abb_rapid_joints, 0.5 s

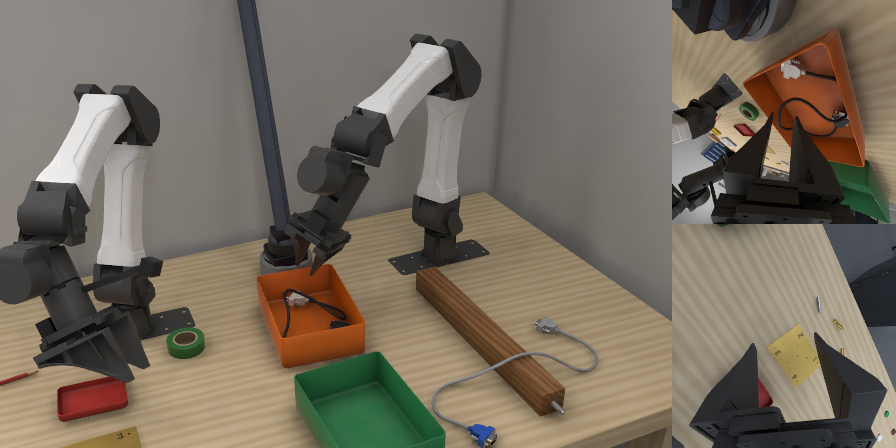R joints -34 -23 137 46 61 79, 314 -327 111, 52 23 -82, 83 -36 42, 75. L joints 64 -6 120 39 74 21, 137 -6 99, -6 -52 -85, 72 57 -40, 27. Camera 1200 -385 759, -82 34 -46, 39 92 -2
T_ROB_R: MoveAbsJ [-34.1,-23.1,136.8,46.2,61.2,78.7], vmax, fine, tool0;
T_ROB_R: g_MoveTo 75.0;
T_ROB_L: MoveAbsJ [64.5,-6.5,120.0,39.1,74.0,21.3], vmax, fine, tool0;
T_ROB_L: g_MoveTo 27.0;

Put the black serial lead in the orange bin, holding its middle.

T_ROB_L: MoveAbsJ [66.2,0.2,122.2,26.1,77.4,26.9], vmax, fine, tool0;
